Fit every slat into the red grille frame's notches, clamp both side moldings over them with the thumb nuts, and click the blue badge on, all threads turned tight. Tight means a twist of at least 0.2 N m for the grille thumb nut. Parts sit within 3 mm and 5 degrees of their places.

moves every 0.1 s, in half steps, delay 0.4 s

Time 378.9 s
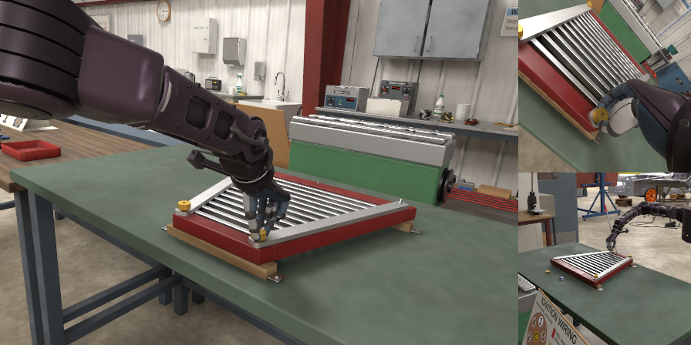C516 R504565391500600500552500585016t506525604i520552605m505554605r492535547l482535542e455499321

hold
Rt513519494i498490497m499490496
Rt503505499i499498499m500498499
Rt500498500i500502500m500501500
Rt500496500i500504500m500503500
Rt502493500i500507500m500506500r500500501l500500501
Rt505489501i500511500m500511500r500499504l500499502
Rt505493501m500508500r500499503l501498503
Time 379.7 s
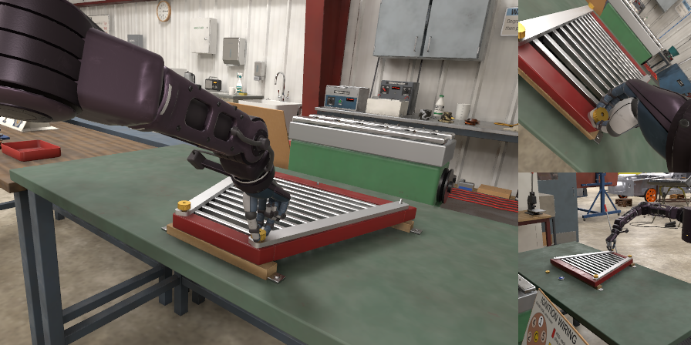C516 R504565391500600500550500586018t506524604i520553605m505555605r492536547l482535542e455499321

Rt504497500i500505500m500503500r500498505l501499504
Rt503500500r500500503
Rr500501503l500500502
Rt501500500r500500502l500500501
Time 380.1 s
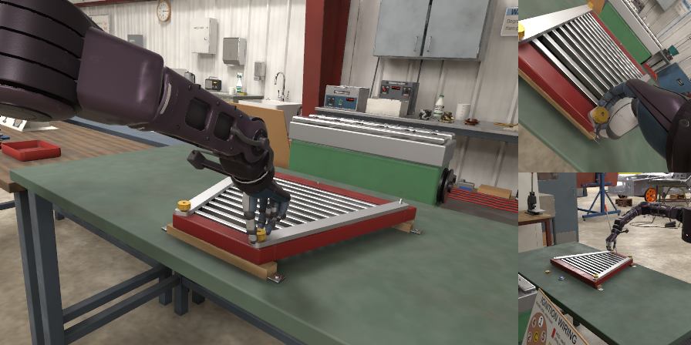C516 R504565391500600500551500586035t508515604i520562606m505563605r492535549l482534544e455499321

R497496500i499499500r500500502l500500501
R497492500l500500501
R497484500r500499501l500500501
R497476500l500500501
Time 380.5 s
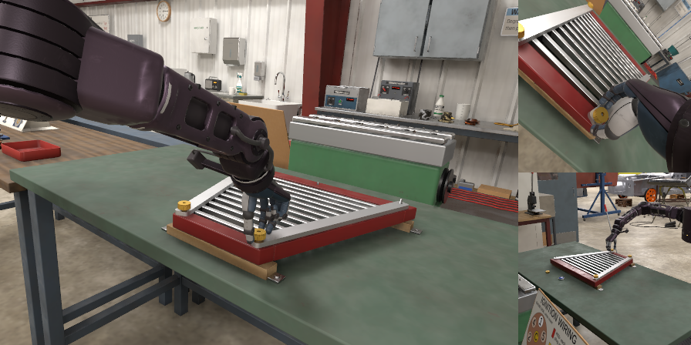C516 R504565391500600500551500586038t512514604i520565605m505564605r492535553l482533547e455499321

R497464500r500499501l500500501
R497458500l500500501
R497462500
R497474500
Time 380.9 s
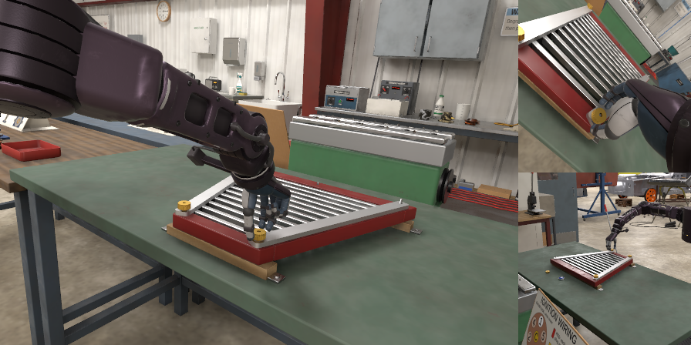C516 R504563391500600500551500586037t512514604i520564605m505564605r492534555l482533548e455499321

hold
R498494503
hold
hold
